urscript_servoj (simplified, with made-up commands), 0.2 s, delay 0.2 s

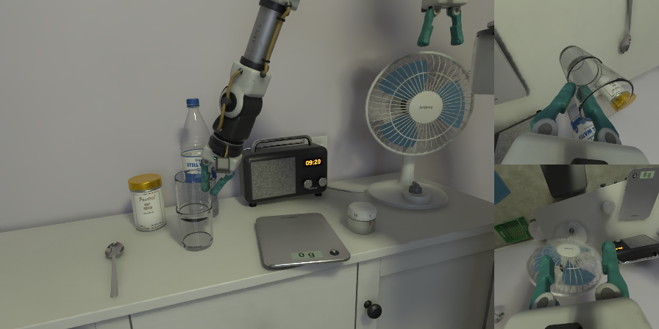R joints -29 10 11 116 -3 54 41, 337 49 415, 0 0 -100, 0 100 0, 72. L joints 44 65 -3 90 -11 0 -63, 402 549 140, 26 33 -91, 43 80 41, 4. Torso joints 856. Camera -238 640 360, 93 -25 -26, -28 -96 -5
right: servoj([-0.5005, 0.1809, 0.1965, 2.0246, -0.0440, 0.9401, 0.7197])
right: rq_move(0)
left: servoj([0.7607, 1.1398, -0.0594, 1.5763, -0.1888, -0.0060, -1.0985])
left: rq_move(242)
set_torso([0.856])

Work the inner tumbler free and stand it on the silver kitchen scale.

right: servoj([-0.4987, 0.1808, 0.1957, 2.0256, -0.0434, 0.9391, 0.7167])
left: servoj([0.6329, 1.1493, -0.1597, 1.5608, -0.1436, 0.0252, -1.0534])
left: rq_move(255)
